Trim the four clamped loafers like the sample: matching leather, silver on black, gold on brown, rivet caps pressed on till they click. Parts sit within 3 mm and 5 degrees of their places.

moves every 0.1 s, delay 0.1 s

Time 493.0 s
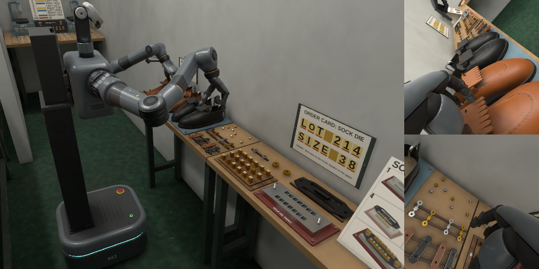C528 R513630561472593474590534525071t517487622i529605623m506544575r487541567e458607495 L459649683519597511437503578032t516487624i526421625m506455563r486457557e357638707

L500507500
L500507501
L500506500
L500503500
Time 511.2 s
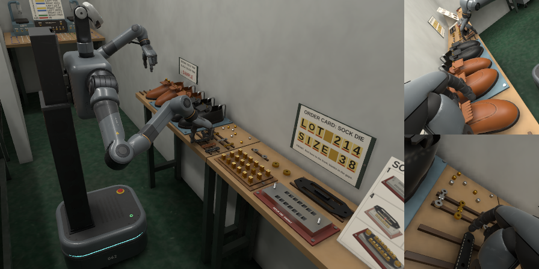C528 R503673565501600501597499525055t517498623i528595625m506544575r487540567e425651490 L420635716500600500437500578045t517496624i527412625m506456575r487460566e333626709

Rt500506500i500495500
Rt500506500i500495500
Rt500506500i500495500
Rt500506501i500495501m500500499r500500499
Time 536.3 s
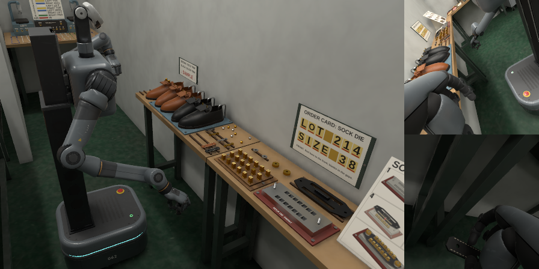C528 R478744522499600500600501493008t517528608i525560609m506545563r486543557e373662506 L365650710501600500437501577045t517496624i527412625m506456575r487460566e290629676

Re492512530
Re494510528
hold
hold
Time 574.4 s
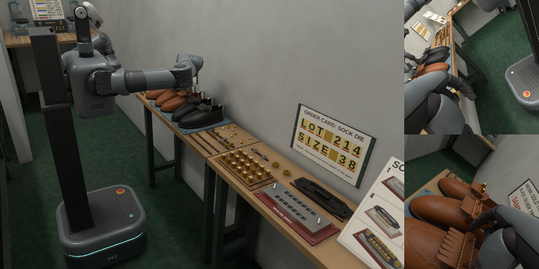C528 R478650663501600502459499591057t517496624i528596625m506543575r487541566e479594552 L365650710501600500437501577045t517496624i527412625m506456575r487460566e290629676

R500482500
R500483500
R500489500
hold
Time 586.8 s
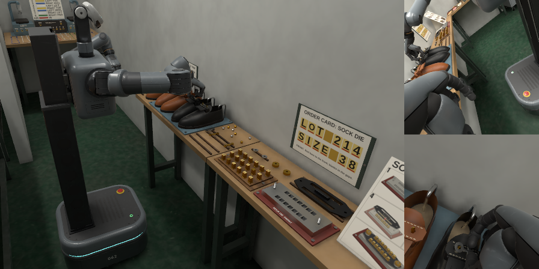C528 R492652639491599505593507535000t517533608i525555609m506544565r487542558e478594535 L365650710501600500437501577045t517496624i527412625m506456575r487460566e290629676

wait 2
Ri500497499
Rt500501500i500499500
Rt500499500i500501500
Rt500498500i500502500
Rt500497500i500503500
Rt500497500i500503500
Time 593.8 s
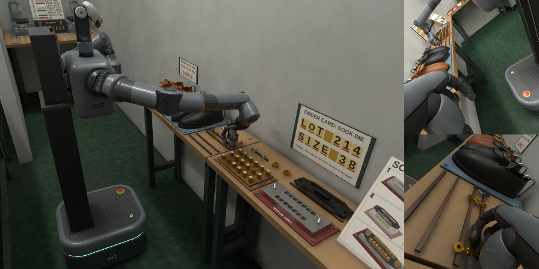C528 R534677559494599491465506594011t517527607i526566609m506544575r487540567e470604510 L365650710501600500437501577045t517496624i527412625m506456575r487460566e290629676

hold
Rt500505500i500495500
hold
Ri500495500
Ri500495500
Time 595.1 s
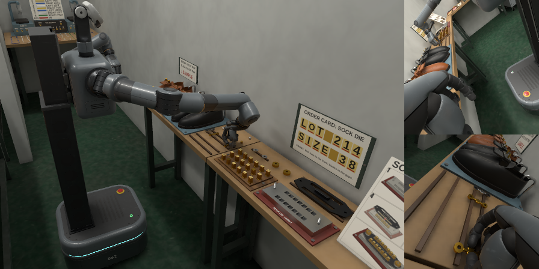C528 R534677558494599491465506594001t517533607i525556609m506544573r487540565e470604510 L365650710501600500437501577045t517496624i527412625m506456575r487460566e290629676

Rm500500497r500500497
Rm500500497r500500497
Rm500500497r500500497
R500496499
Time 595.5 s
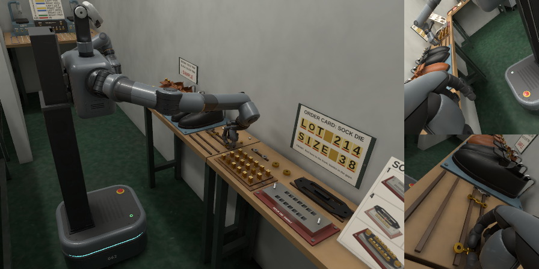C528 R534676559494599491465506594000t517533608i525555609m506544570r487540562e470604510 L365650710501600500437501577045t517496624i527412625m506456575r487460566e290629676

R500489499m500500497r500501498
R500478501501501500500
R499469502501504500500e496485493
R497462506500508500500t501505498m500501499r500501499e493480490
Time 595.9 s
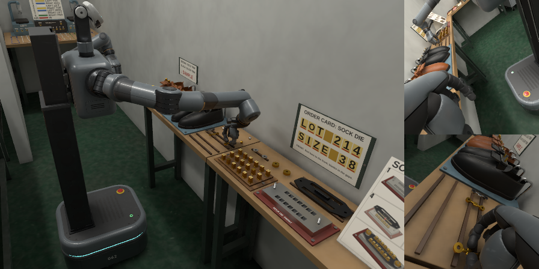C528 R534670559494599492466506594000t517533608i525555609m506544566r487541559e469600508 L365650710501600500437501577045t517496624i527412625m506456575r487460566e290629676

R494457512500510500500e490478488
R489457521500512500500
R484463531501514500500
R481473539501515501500
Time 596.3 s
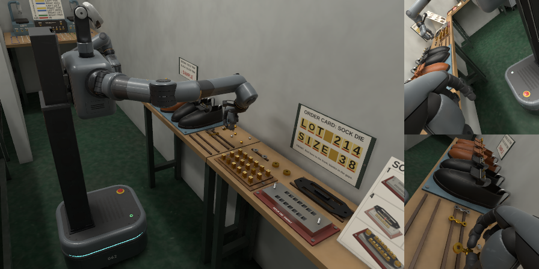C528 R531654564493599492480506598001t517533608i525555609m506545565r487542558e465593504 L365650710501600500437501577045t517496624i527412625m506456575r487460566e290629676

R478482544501515501500
R477489547501516500500
R476494548501517500500
R476497548501517500500e501494503
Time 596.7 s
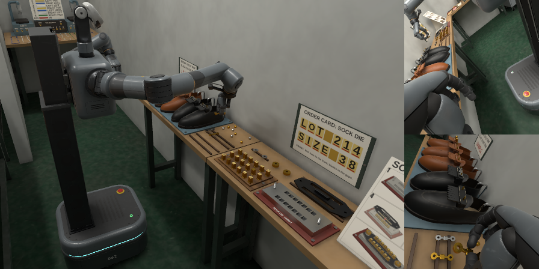C528 R520645585491599495506505600001t517533608i525555609m506545565r487542558e462589501 L365650710501600500437501577045t517496624i527412625m506456575r487460566e290629676

R476498548501517500500e503494506
R476497548501518500500e506496509
R475497548501518500500e510499514
R476497548501518500500e512500517
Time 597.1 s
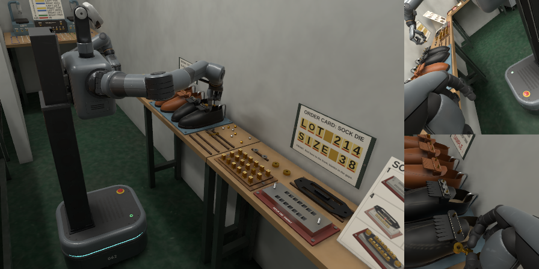C528 R511644603490599498528505596001t517533608i525555609m506545565r487542558e464587504 L365650710501600500437501577045t517496624i527412625m506456575r487460566e290629676

R476498548501518500500
R476498549501518499500
R476498548501519499500
R476497548501518500500
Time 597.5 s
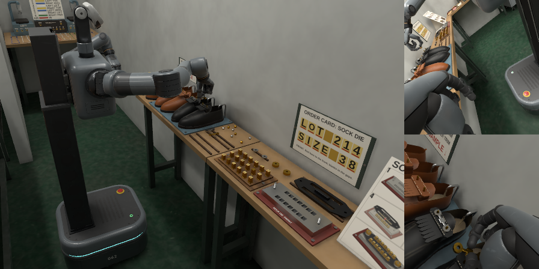C528 R498643626491600502555504583001t517533608i525555609m506545565r487542558e472589517 L365650710501600500437500577045t517496624i527412625m506456575r487460566e290629676

R476497548501518500500e517503547
R476497549500518499500e514499551
R476497549501517499500
R475497548501516499500
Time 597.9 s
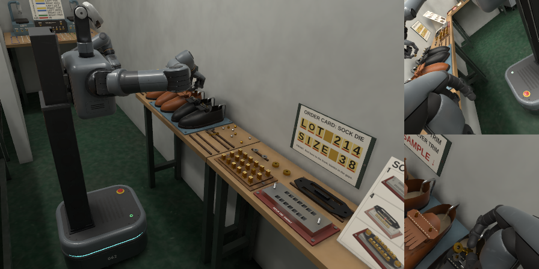C528 R488641647492600504575503566001t517533608i525555609m506545565r487542558e478589539 L365650710501600500437500577045t517496624i527412625m506456575r487460566e290629676

R475497548501515499500
R476497547500514499500e495496559
R477497545500513500500
R479498540501512499500
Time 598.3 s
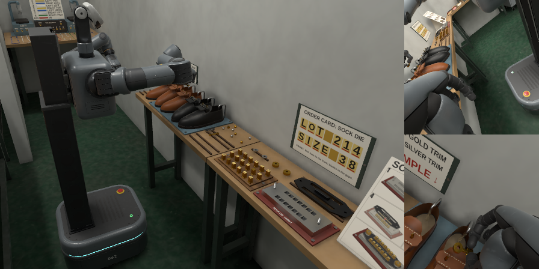C528 R477640668494600506588503548001t517533608i525555609m506545565r487542558e476589565 L365650710501600500437500577045t517496624i527412625m506456575r487460566e290629676

R483503533501509499500
R489507523501507500500
R494512511500505500500
R498511503
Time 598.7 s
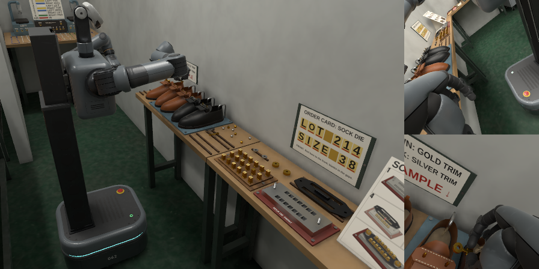C528 R470642680495600508593502536001t517533608i525555609m506545565r487542558e471591578 L365650710501600500437501577045t517496624i527412625m506456575r487460566e290629676

hold
R500501500501500500500
hold
hold
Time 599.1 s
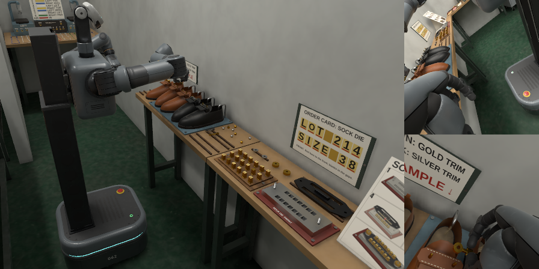C528 R470644681495600508594502534001t517533608i525555609m506545565r487542558e471592578 L365650710501600500437501577045t517496624i527412625m506456575r487460566e290629676

R496501503
R491503506
R487504509
R487505510499499500500e494500511
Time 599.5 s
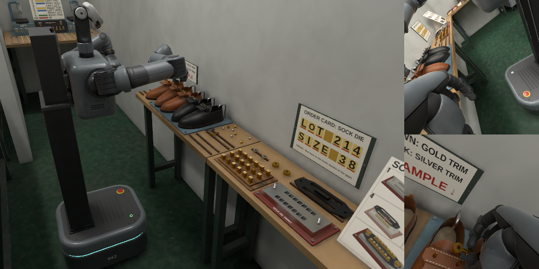C528 R467645682495600508594502534001t517533608i525555609m506545565r487542558e470592581 L365650710501600500437501577045t517496624i527412625m506456575r487460566e290629676

R490505508e494497510
R492505505e496499507
hold
hold
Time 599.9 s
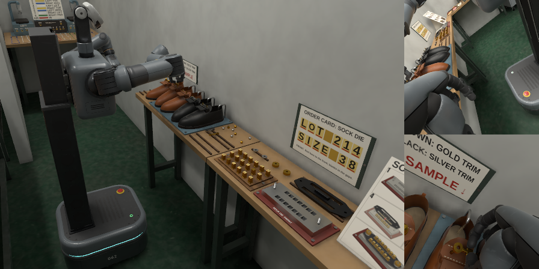C528 R463647685495600507594502535001t517533608i525555609m506545565r487542558e468592584 L365650710501600500437501577045t517496624i527412625m506456575r487460566e290629676

hold
R500500500
hold
R500501500
R500503500501500500500
R500504500
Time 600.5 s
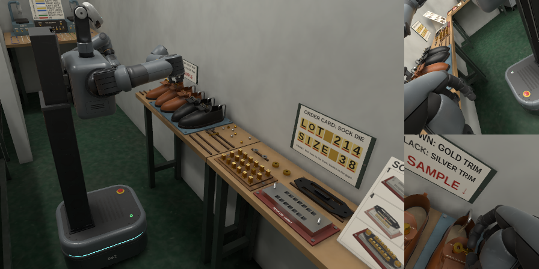C528 R463648685495600507594502535001t517533608i525555609m506545565r487542558e468592584 L365650710501600500437501577045t517496624i527412625m506456575r487460566e290629676

R500505499
R500505500
R500505500
R500505500
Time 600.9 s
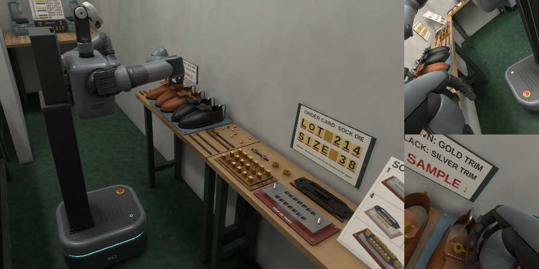C528 R463650686495600508594502535001t517533608i525555609m506545565r487542558e468593584 L365650710501600500437501577045t517496624i527412625m506456575r487460566e290629676

R500505499
hold
hold
hold
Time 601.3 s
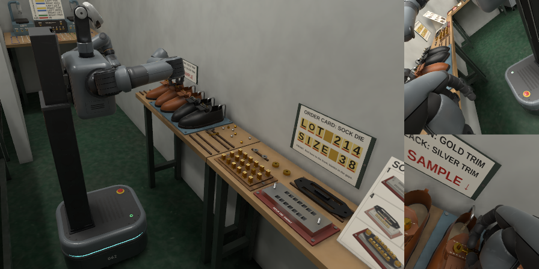C528 R463652685495600508594502535000t517533608i525555609m506545565r487542558e468594584 L365650710501600500437501577045t517496624i527412625m506456575r487460566e290629676

Rt501503499i500498499
Rt500499500i500499500
Ri500501500
Rt500498500i500502500
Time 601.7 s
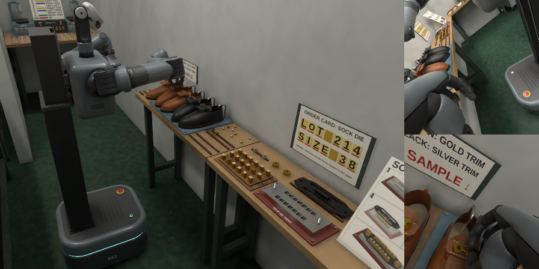C528 R463651685495600508594502535001t517533608i525555610m506545565r487542558e468594584 L365650710501600500437501577045t517496624i527412625m506456575r487460566e290629676

Rt500497500i500503500
Rt500493500i501509500m500499504r500499503
Rt500495500i501509500m500500506r500499505
Rt500497500m500500506r500498506
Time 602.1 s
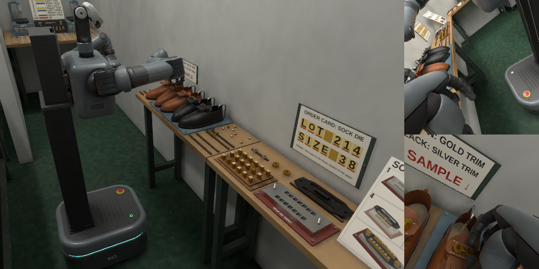C528 R463651685495600508594502535010t517527608i525563609m506544569r487541561e468594584 L365650710501600500437501577045t517496624i527412625m506456575r487460566e290629676

Rm500500505r500499505
hold
Rm500500502r500500502
hold
R500496500m500500501
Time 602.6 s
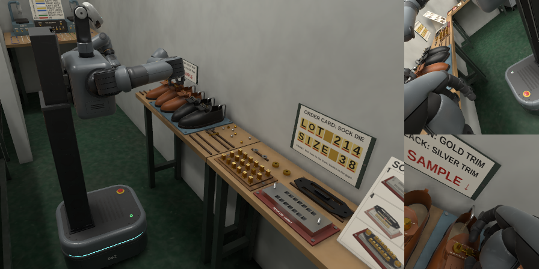C528 R463651685495600508594502535012t517526608i526566610m506544574r487540566e468594584 L365650710501600500437501577045t517496624i527412625m506456575r487460566e290629676

R500488500
R501480497500499500500
R504475491500497500500
R510478480500493500500
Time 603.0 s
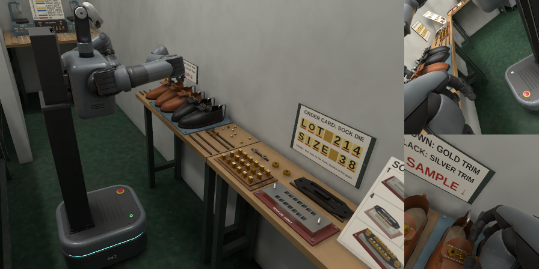C528 R464644684495600508593502537012t517526608i526566610m506544575r487540566e469591582 L365650710501600500437501577045t517496624i527412625m506456575r487460566e290629676

R518488467500490499500e517492459
R523497458501488499500e518496448
R525502454501486499500e516501440
R525503453500485500500e511503438
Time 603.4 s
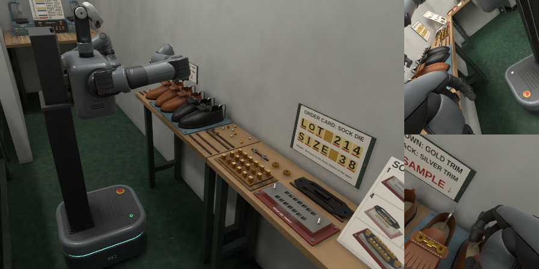C528 R472641670495600509586500551012t517526608i526566610m506544575r487540566e475589567 L365650710501600500437501577045t517496624i527412625m506456575r487460566e290629676

R525502453500484500500e505503437
R525503454501484499500e499501438
R525503454501484499500e493498440
R525502454501483500500
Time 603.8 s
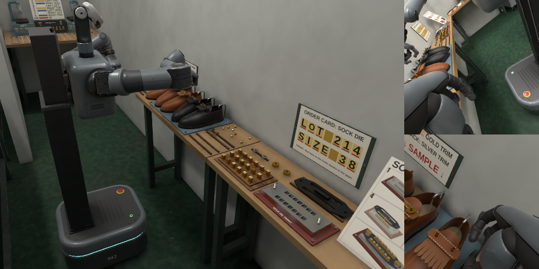C528 R485642648495599509570497572012t517526608i526566610m506544575r487540566e477590534 L365650710501600500437501577045t517496624i527412625m506456575r487460566e290629676

R525502454501482500500
R525502454502482500500
R525502454502482500500
R525502454501482500500
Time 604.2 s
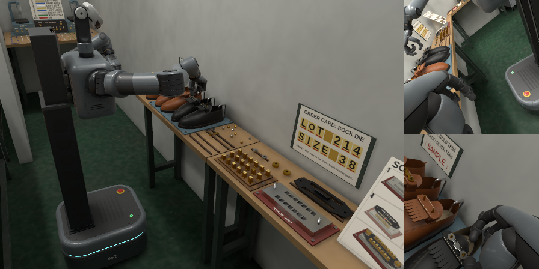C528 R494643630493599510551495586012t517526608i526566610m506544575r487540566e472589517 L365650710501600500437501577045t517496624i527412625m506456575r487460566e290629676

R525502454501482500500
R525503454501482500500
R526503454501483500500e488497485
R525503454501482500500
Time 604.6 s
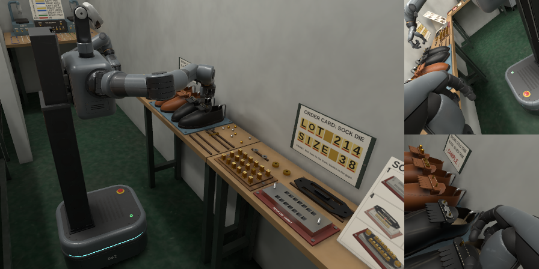C528 R507644608491599510524492597012t517526608i526566610m506544575r487540566e463587503 L365650710501600500437501577045t517496624i527412625m506456575r487460566e290629676

R525505455501482500500
R524511456501483500500
R523519458501483501500
R519528464501484501500
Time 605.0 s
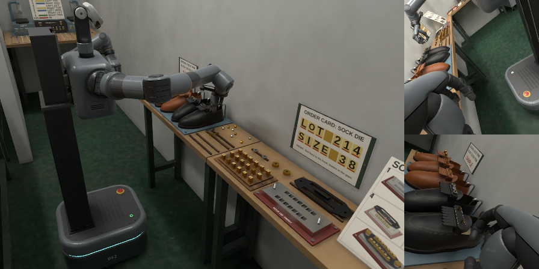C528 R518649589489599510499490599012t517526608i526566610m506544575r487540566e462591501 L365650710501600500437501577045t517496624i527412625m506456575r487460566e290629676

R514536474501486501500
R509539484500488500500
R504536492500491500500e511514512
R501528497500493500500
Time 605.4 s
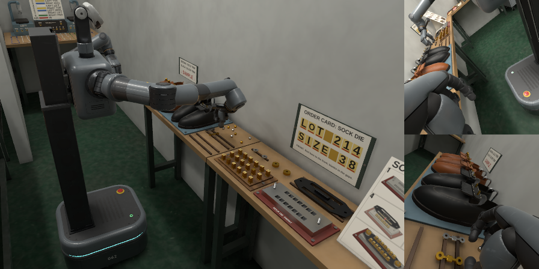C528 R522665581486599510481488597012t517526608i526566610m506544575r487540566e466598505 L365650710501600500437501577045t517496624i527412625m506456575r487460566e290629676

R500520500500495500500
R500513500499497500500
R500505500
R500501500500500500500
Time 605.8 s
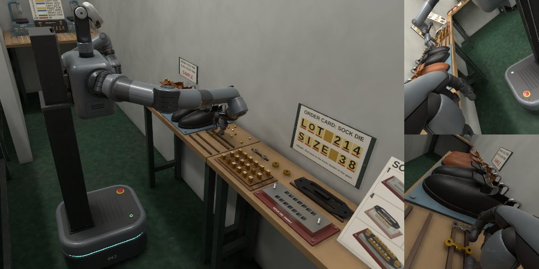C528 R522671581485599508476488596012t517526608i526566610m506544575r487540566e468601507 L365650710501600500437501577045t517496624i527412625m506456575r487460566e290629676

hold
hold
R495502503
R491505506
R489508507
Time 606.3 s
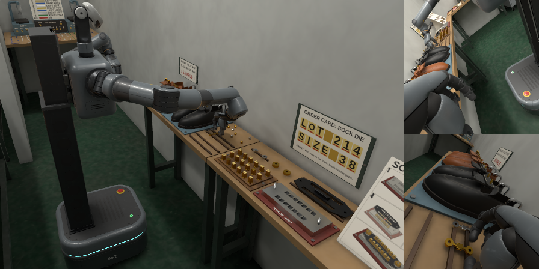C528 R522671582485599509477488596012t517526608i526566610m506544575r487540566e468601507 L365650710501600500437501577045t517496624i527412625m506456575r487460566e290629676

R491510506
R495511503
R498509501
R499505500
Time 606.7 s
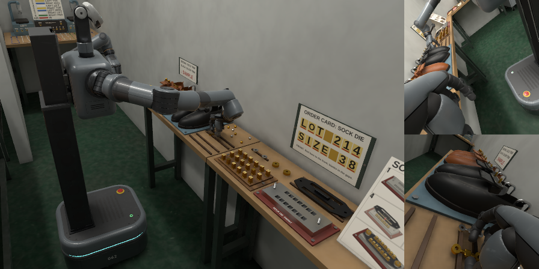C528 R518676584485599509477488596012t517526608i526566610m506544575r487540566e468603507 L365650710501600500437501577045t517496624i527412625m506456575r487460566e290629676

hold
Rt500501500
hold
Rt500503500i499496500
Rt500505500i499494500
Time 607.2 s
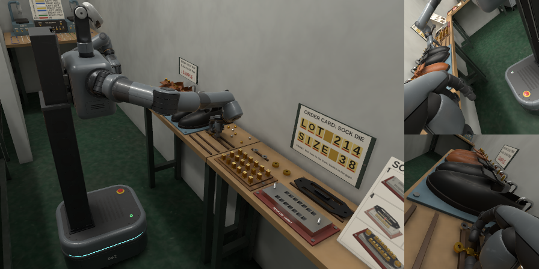C528 R518676584485599509477488596010t517528608i526565610m506544575r487540566e468603507 L365650710501600500437501577045t517496624i527412625m506456575r487460566e290629676

Rt500504500
Ri499494499
Ri499494500
Rt500501500i499494500
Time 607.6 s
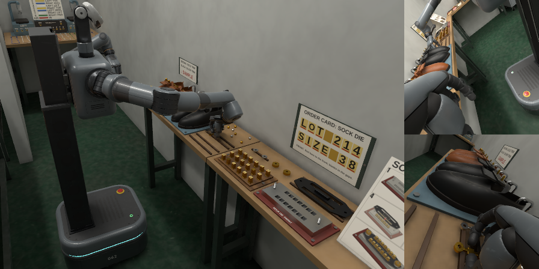C528 R518676584485599509477488596002t517532608i525557609m506544575r487540566e468603507 L365650710501600500437501577045t517496624i527412625m506456575r487460566e290629676

Rt500503500i499495500
Rt500500499i500499499
Rt501502498i500497497m500500499r500500499
Rt501503498m500500497r500500497
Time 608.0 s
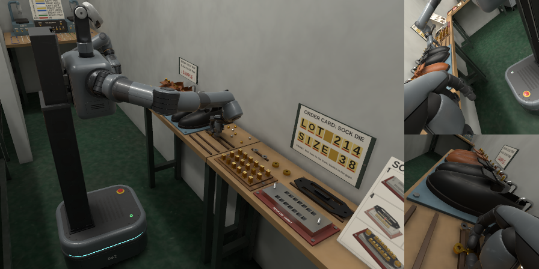C528 R518676584485599509477488596001t517532607i525555609m506544574r487540566e468603507 L365650710501600500437501577045t517496624i527412625m506456575r487460566e290629676

Rt501505498i500496498
Rm500500497r500500497
Rm500500497r500500497
Rm500500497r500500497
